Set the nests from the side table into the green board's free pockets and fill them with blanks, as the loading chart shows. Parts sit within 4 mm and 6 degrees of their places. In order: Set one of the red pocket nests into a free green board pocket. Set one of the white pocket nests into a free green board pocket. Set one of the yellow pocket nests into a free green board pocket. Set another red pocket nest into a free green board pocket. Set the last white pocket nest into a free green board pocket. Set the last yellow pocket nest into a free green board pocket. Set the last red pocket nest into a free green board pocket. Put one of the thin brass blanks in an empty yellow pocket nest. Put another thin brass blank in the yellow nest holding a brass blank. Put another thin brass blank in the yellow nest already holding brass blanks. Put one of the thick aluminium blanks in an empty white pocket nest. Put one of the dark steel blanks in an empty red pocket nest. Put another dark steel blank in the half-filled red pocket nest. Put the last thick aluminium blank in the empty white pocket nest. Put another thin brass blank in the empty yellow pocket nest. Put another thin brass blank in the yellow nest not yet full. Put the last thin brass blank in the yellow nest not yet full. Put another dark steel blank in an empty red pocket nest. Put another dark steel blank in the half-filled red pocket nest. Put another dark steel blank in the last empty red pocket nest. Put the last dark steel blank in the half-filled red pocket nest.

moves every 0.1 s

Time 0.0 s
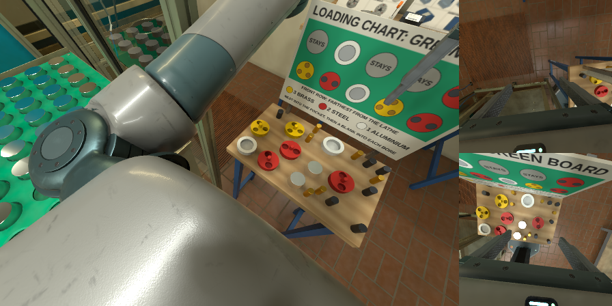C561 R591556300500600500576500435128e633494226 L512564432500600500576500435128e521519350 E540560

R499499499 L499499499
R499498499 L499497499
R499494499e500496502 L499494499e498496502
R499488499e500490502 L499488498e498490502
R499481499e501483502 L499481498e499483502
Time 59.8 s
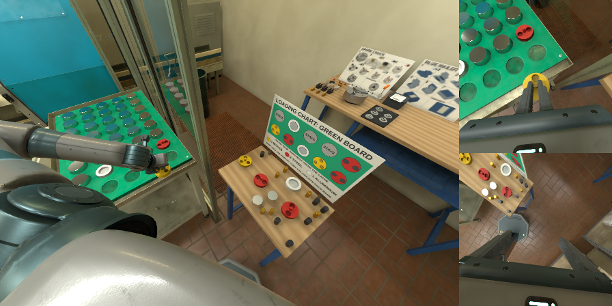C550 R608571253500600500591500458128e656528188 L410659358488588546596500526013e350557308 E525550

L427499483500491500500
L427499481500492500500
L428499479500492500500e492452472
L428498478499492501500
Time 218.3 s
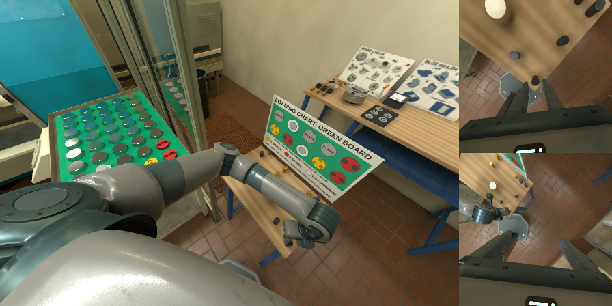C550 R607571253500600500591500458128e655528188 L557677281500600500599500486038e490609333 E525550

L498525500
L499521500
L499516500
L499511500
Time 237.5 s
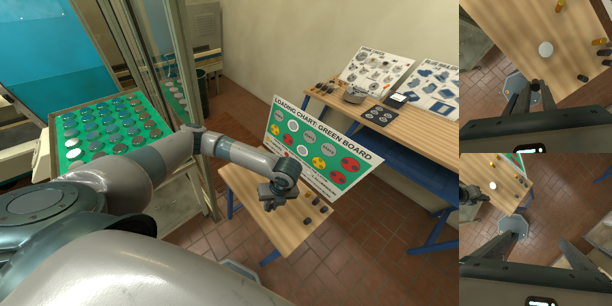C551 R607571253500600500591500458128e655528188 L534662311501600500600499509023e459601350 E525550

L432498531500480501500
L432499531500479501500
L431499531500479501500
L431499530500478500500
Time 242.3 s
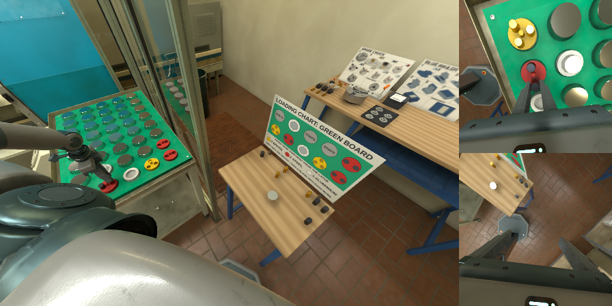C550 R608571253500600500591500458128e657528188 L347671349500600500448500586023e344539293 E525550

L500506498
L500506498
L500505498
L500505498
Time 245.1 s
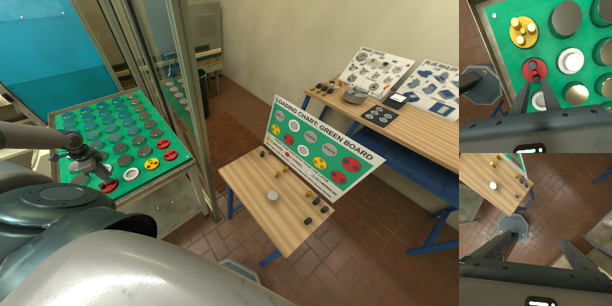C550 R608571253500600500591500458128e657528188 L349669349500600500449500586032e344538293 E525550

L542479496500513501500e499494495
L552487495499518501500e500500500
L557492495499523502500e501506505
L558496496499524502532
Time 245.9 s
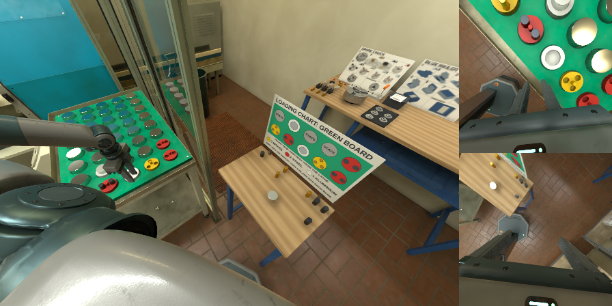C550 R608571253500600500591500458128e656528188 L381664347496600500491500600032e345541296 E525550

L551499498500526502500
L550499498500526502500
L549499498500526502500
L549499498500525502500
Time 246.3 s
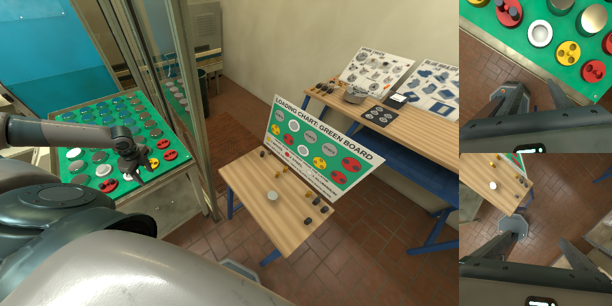C550 R608571253500600500591500458128e656528188 L400664347493600502524500597064e347548303 E525550

L549499499501525502500
L549499499501525502500
L549499499501525501500
L548499499501525501500
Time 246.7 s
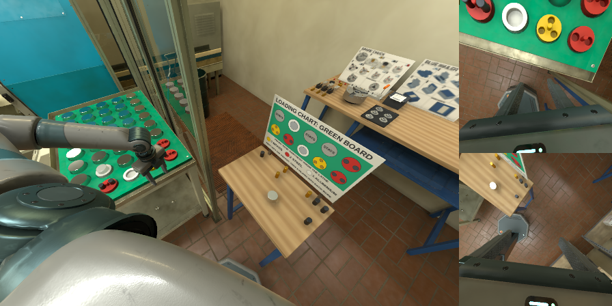C550 R608571253500600500591500458128e656528188 L414664347492600504547500588064e351557310 E525550

L547499499501525502500
L548499499502525502500e524529529
L549498499502526502500e527529530
L549498499502526501500
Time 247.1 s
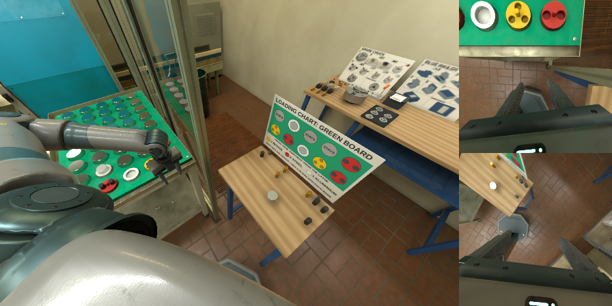C550 R608571253500600500591500458128e656528188 L431664347492599509572500569064e358567319 E525550

L549499498502526501500
L549499498502525501500
L550499497502525501500
L550499497502525501500
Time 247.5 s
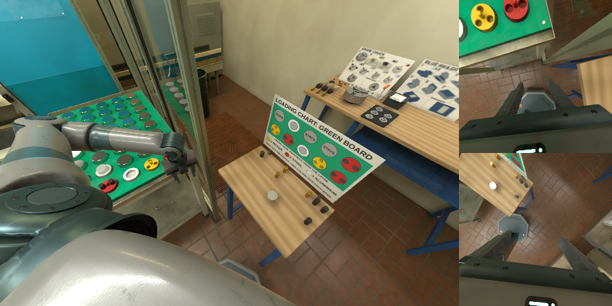C551 R608571253500600500591500458128e656528188 L445664346493599512587500549064e368576328 E525550

L551499496502525501500
L552499496502525501500
L553499495502525500500
L553499495503526500500
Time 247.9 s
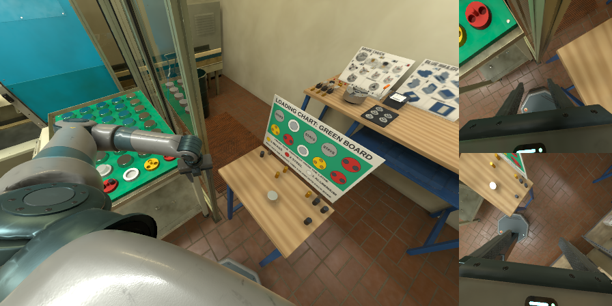C551 R608571253500600500591500458128e656528188 L461664345496599515597500523064e380585336 E525550

L554499494503526500500e545518524
L555499493503525500500e548516524
L556498494503525500500
L556499492502525500500
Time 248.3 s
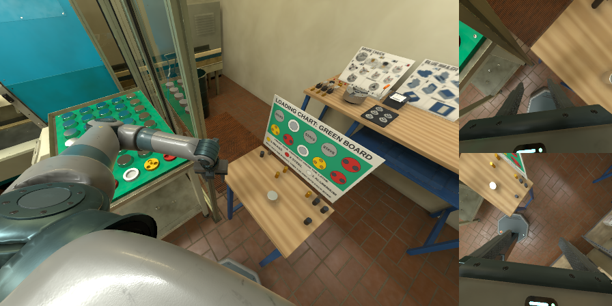C551 R608571253500600500591500458128e656528188 L481664343502598519600500491064e395590343 E525550

L558498491502526499500
L558499490502526499500
L560498489502525499500e553509516
L561499488502525499500e555506515
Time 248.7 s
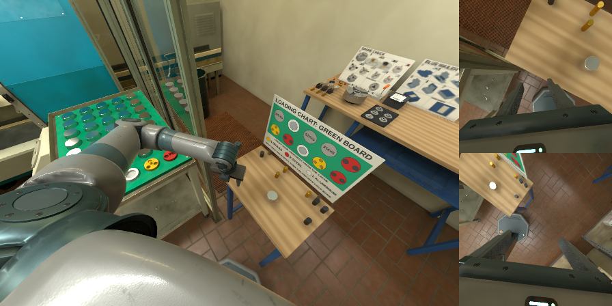C551 R607571253500600500591500458128e656528187 L500664341508598519593500463064e411595349 E525550

L562499487502525499500e557504514
L564498487502525498500e557503511
L565499485502526498500e558502509
L567499484502525498500
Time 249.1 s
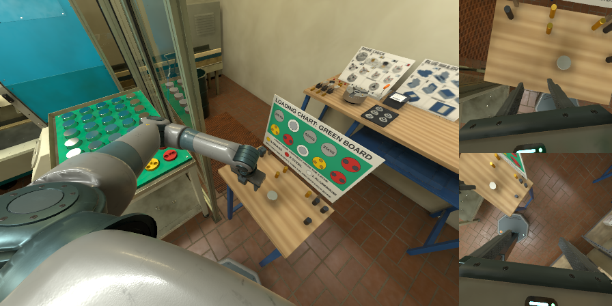C551 R607571253500600500591500458128e656528187 L521664336514597518579500438064e429596353 E525550

L567501482502525498500
L563503483502522498500
L554508485501517498500
L540511489
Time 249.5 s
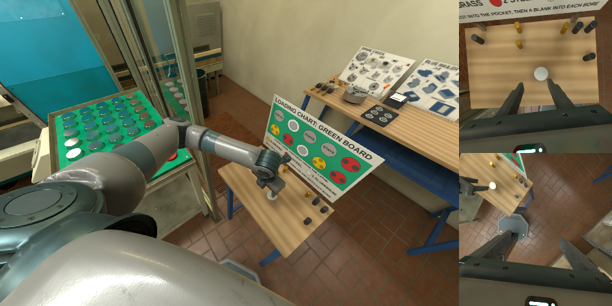C551 R607571253500600500591500458128e655528187 L541665331520597516562500422064e448597353 E525550

L524513493500505499500
L511511496
L504507498
hold
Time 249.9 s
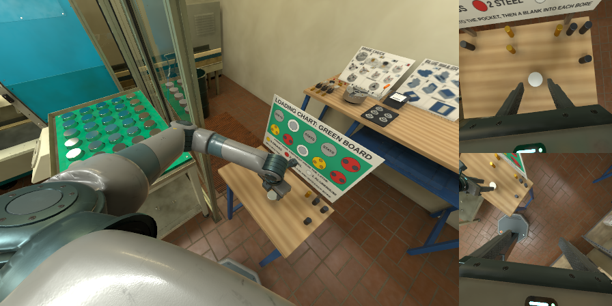C551 R607571253500600500591500458128e655528188 L546669330520597515560500420064e453599352 E525550

hold
hold
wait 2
L497499500
L496499500
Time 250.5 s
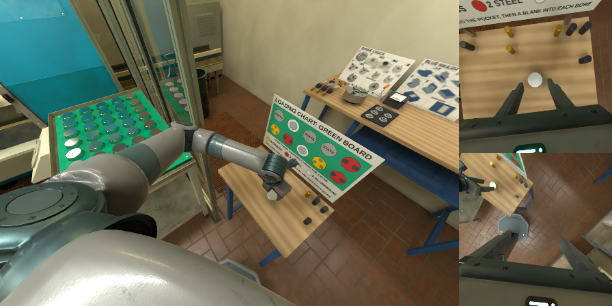C551 R607571253500600500591500458128e655528188 L546669330521597515560500420064e453600352 E525550

hold
hold
hold
L500505500
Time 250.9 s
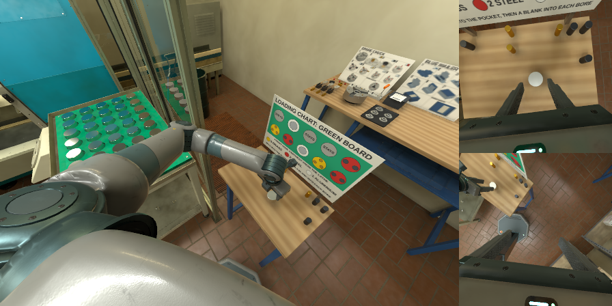C551 R607571253500600500591500458128e655528188 L545669330521597515560500420064e453600352 E525550

L501511501e502503498
L502519502e503506496
L503524503e503509495
L504527503e503512493
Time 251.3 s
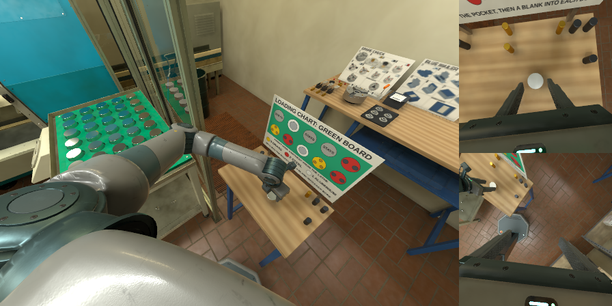C551 R607571253500600500591500458128e655528188 L547675331520597515560500420064e453601351 E525550

L504526503e504512493
L503521502e503509494
L502516502
L501510501
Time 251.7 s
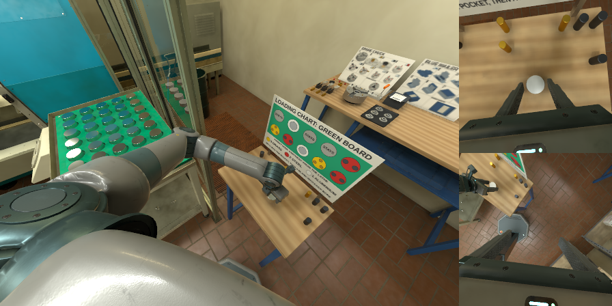C551 R607571253500600500591500458128e655528188 L548682332520597515560500420064e454605349 E525550

L500507500
hold
hold
L499500500
L499499500501500500460
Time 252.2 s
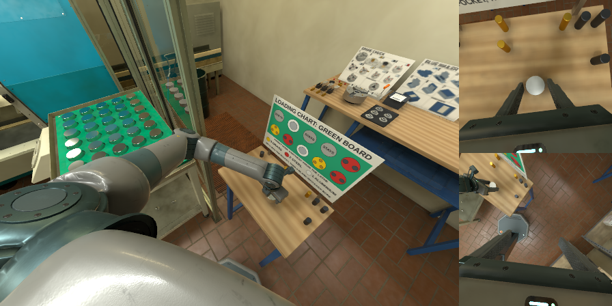C551 R607571253500600500591500458128e655528187 L548684332521597515560500420064e454606348 E525550

L499499500501500500460
L499499499500500500460
L499499499500500499490
L499498499500500499490
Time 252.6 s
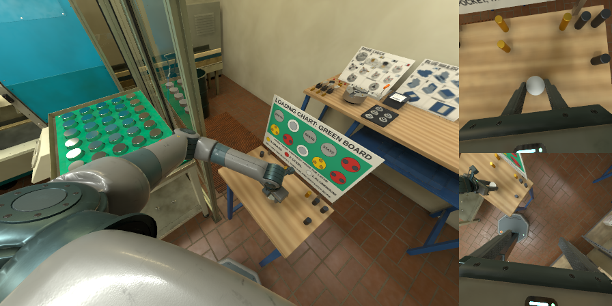C551 R607571253500600500591500458128e655528187 L548684332521597516560500420049e455606348 E525550

L498494499500500500490
L498489499500500500500
L498480499
L497473499
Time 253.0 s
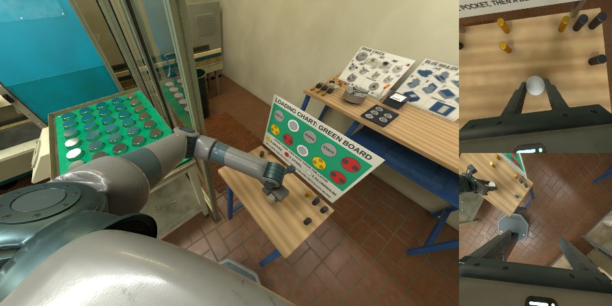C551 R607571253500600500591500458128e655528187 L548682332521597516560500420049e454605348 E525550

L497467498
L497466498
L497471498
L497478498e502487507
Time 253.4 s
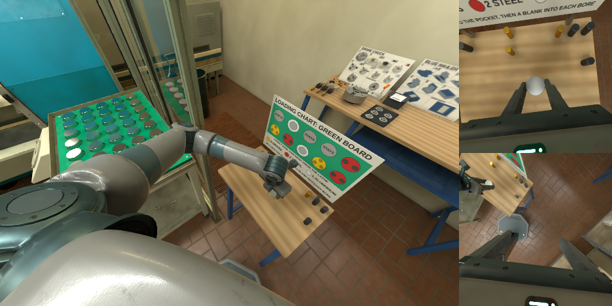C551 R607571253500600500591500458128e655528187 L548672332521597515560500420049e454601351 E525550

L497486499
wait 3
L499498500
hold
hold
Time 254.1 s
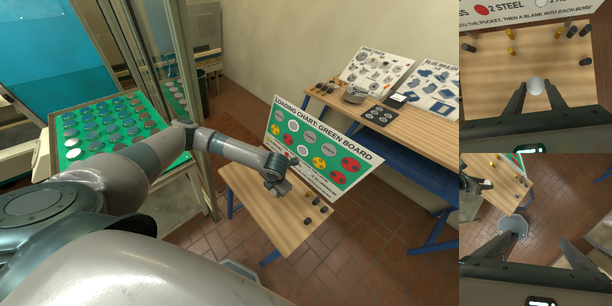C551 R607571253500600500591500458128e655528187 L547668332521597516560500420049e454598352 E525550

L498494500
L496489500
L488483501
L477479504500498500500
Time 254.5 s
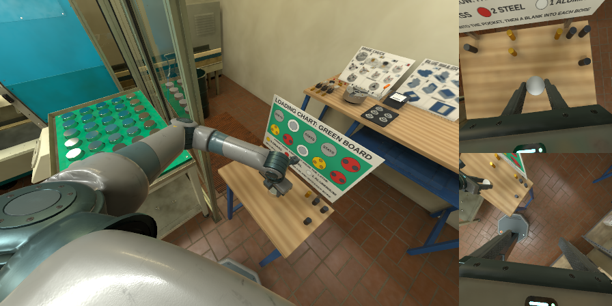C551 R607571253500600500591500458128e655528187 L546666332521597516560500420049e453597353 E525550

L461480508500495500500
L447484511500491500500
L436491514500487500500e442493502
L430495515500484500500e436493499
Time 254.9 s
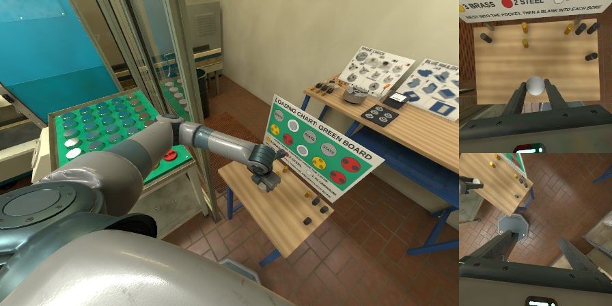C551 R607571253500600500591500458128e655528187 L532661335520596517566500425049e440594354 E525550

L427498516500483500500e433492495
L426499515500482500500e431492491
L426499515500482500500e430490487
L426499515500481501500e431489484
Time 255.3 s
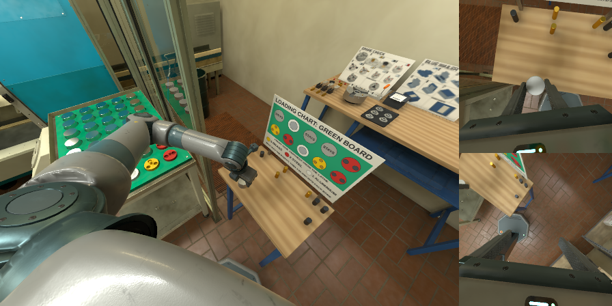C551 R607571253500600500591500458128e656528187 L512660340517596520578500438049e418592352 E525550

L425499515500481501500e431486480
L425499515500480500500e432483477
L425499514500480500500e433480474
L425499513500479500500e435477471
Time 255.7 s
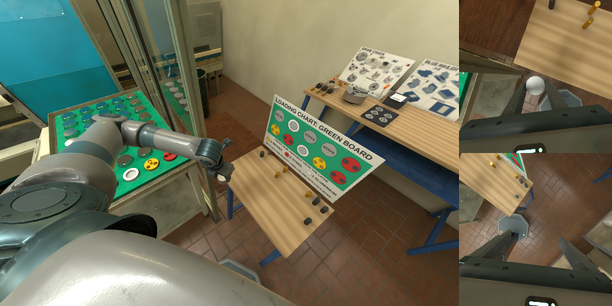C551 R607571253500600500591500458128e656528187 L486660345511597524591499458049e395587345 E525550

L425499512500479500500e438475468
L425499511500479501500e440473466
L425499511500480501500e444470464
L425499511500479501500e447467463
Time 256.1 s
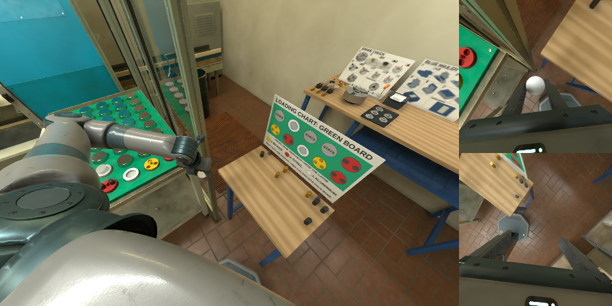C551 R608571253500600500591500458128e656528187 L465661349506597525597500478049e375578334 E525550

L425499511500479500500
L425499511500479500500
L425498510500479500500
L425498509500480501500
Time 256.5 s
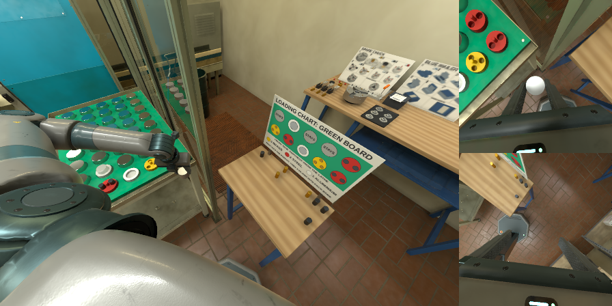C551 R608571253500600500591500458128e656528187 L438661353499597525600500504049e360567321 E525550

L425498509501480501500
L425499509501480501500
L425498509501480500500
L425498508500481500500
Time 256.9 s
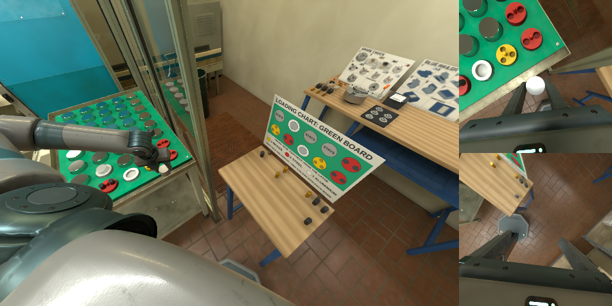C551 R608571253500600500591500458128e656528188 L414661357493597525597500526049e351555309 E525550

L425498508500481500500
L425499507500482500500
L425499507500482500500e489476474
L426499507501483501500e490481475
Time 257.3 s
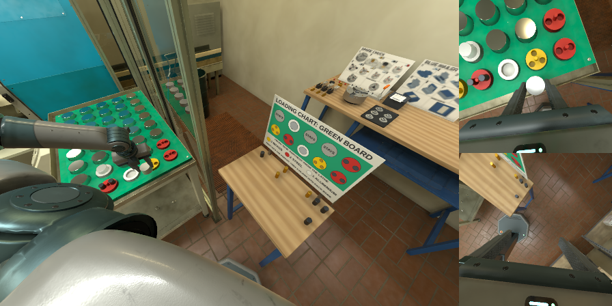C550 R608571253500600500591500458128e656528188 L390661359489597523589500545049e346546299 E525550

L430502507501484501500
L437507506501487501500
L451514505500491500500
L465519503
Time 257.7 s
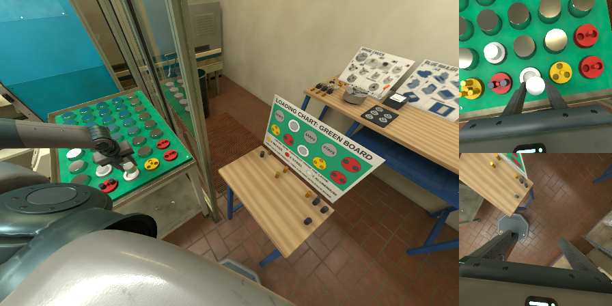C550 R608571253500600500591500458128e657528188 L370664362485597521581500559049e344542295 E525550

L480520502
L491517500
L497510499
hold
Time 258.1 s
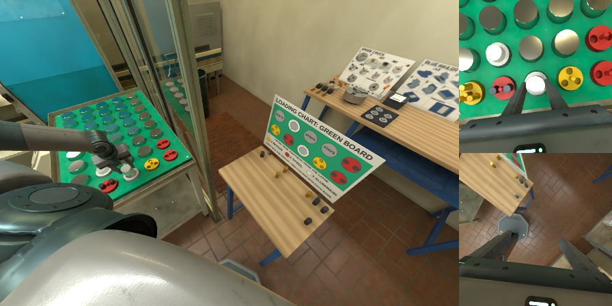C551 R608571253500600500591500458128e657528188 L364670362485597521580500560049e345544296 E525550

hold
hold
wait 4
L502498499
hold
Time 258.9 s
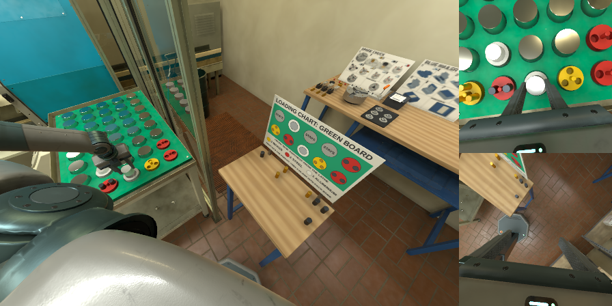C551 R608571253500600500591500458128e657528188 L365670362485597521580500560048e345545297 E525550

hold
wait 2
L501500499
L500503499
L500505499
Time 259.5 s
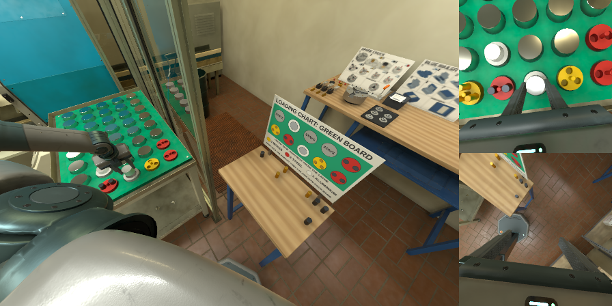C550 R608571253500600500591500458128e656528188 L365671363485597521580500560048e345545297 E525550

L500506499
L500505499
L500504499
L500504499
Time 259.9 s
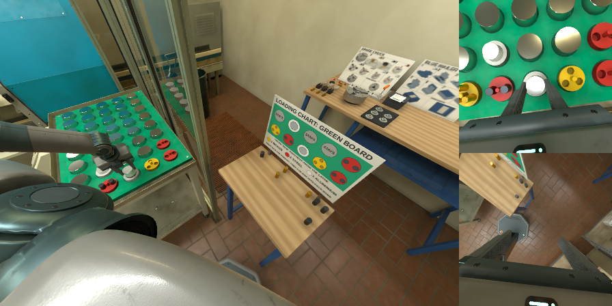C551 R608571253500600500591500458128e656528188 L365673363485597521580500560048e345546298 E525550

L501504498
L501505498
L501505498
L500506499
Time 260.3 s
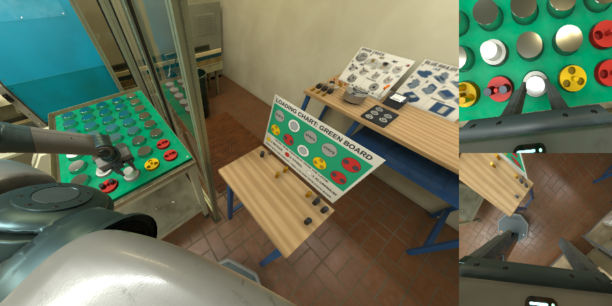C550 R608571253500600500591500458128e656528188 L365675363485597521580500560048e346547299 E525550

L500506499
L500506499
L500505499
hold
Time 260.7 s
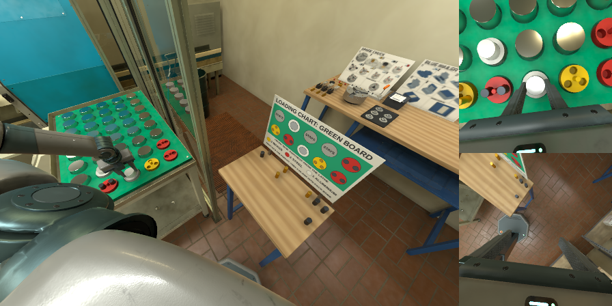C551 R608571253500600500591500458128e656528188 L365678363485597521580500560048e346548300 E525550

hold
hold
L501501499500500500514
L501501499500500500510
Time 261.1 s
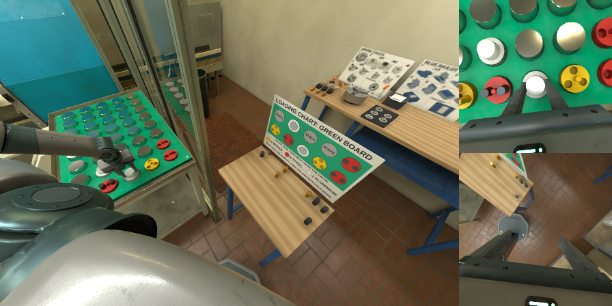C550 R608571253500600500591500458128e656528188 L365678363484597521580500560048e346549301 E525550

hold
hold
L500496498
L500491498
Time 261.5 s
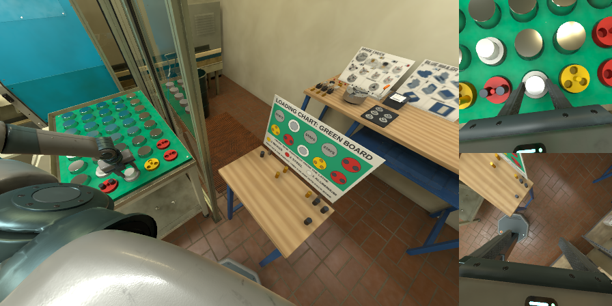C551 R608571253500600500591500458128e656528188 L365678363484597521580500560058e346549301 E525550

L500483498
L501474499
L506468498
L515468497500501500500
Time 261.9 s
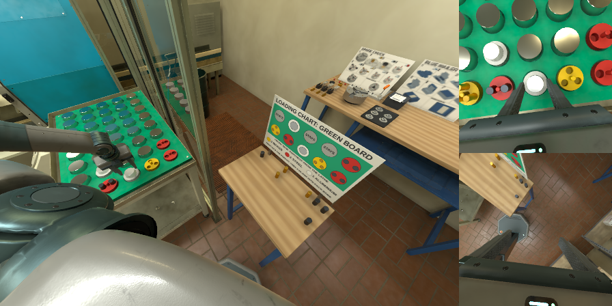C550 R608571253500600500591500458128e656528188 L366670363484597521580500560058e345545298 E525550

L529474495500502500500
L545481494501505500500
L559488493501507500500
L568493492501509501500
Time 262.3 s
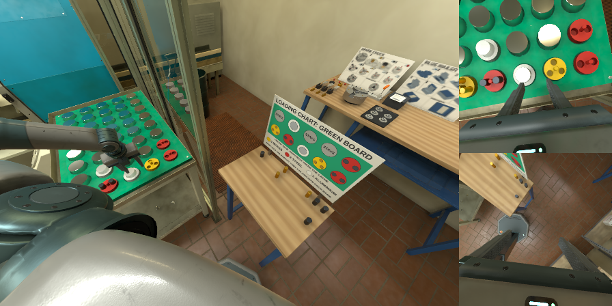C550 R608571253500600500591500458128e656528188 L380665361485596522583500555058e345544298 E525550

L572496491501510501476
L574497491502511501500
L574498491502511501500
L575498491502511500500
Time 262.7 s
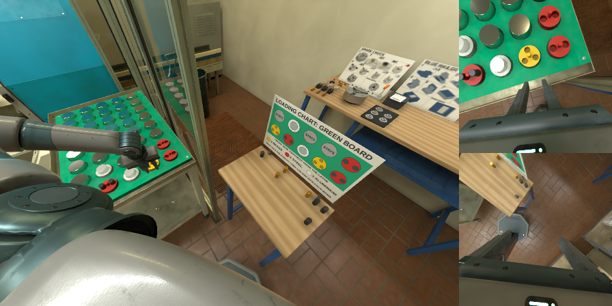C550 R608571253500600500591500458128e656528188 L401664359487596525589500546034e349552306 E525550

L575499492502511500500
L575499492502512500500
L575499492502512501500e533539542
L574499491502512501500
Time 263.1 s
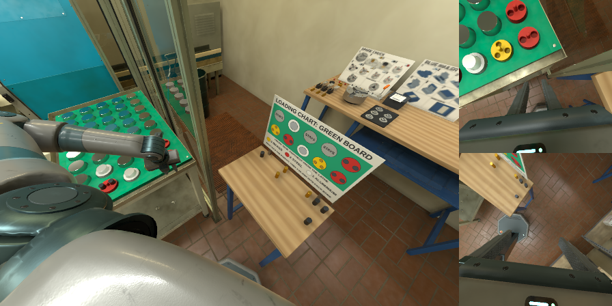C550 R608571253500600500591500458128e656528188 L425664356490595528594500535034e357565318 E525550

L575498491502513501500
L575498491502513500500
L575498492503513500500
L575499492503513500500e559537540
